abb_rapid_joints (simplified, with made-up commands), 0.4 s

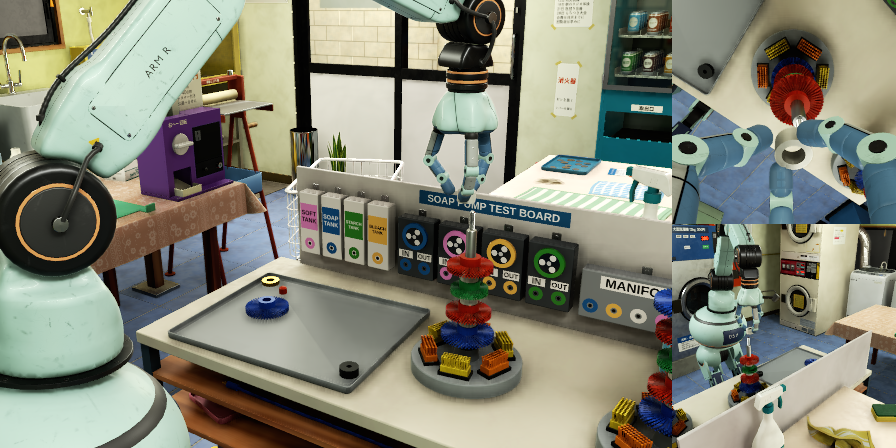R joints 26 30 76 3 67 55, 513 -242 1062, 0 1 -100, 15 -99 -1, 24, tips 0 -18 145, 19 8 146, -20 9 146. Torso joints 290. Base. Camera -434 -653 1359, 78 53 -33, 56 -83 -2
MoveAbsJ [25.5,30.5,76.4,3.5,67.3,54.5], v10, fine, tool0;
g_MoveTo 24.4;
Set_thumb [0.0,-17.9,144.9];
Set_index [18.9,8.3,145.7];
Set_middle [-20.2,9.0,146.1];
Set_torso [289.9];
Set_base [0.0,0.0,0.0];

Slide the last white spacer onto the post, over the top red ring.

MoveAbsJ [26.1,31.2,75.2,3.5,67.7,54.5], v20, fine, tool0;
g_MoveTo 9.5;
Set_thumb [0.0,-17.7,144.8];
Set_index [12.8,7.2,143.7];
Set_middle [-14.3,7.9,144.4];
Set_base [-0.1,-0.1,0.0];
